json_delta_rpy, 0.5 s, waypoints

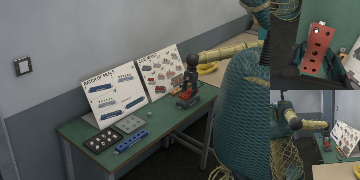R 396 -565 88, 0 -1 -100, 91 -41 1, 58. Base. Camera 172 1103 1058, 29 -81 -50, -94 -34 0

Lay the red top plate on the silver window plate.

{"arm": {"position": {"x": 0.7, "y": -1.9, "z": 0.0}, "rotation": {"roll": 0.7, "pitch": 0.0, "yaw": -0.6}, "grip": 0.43}}
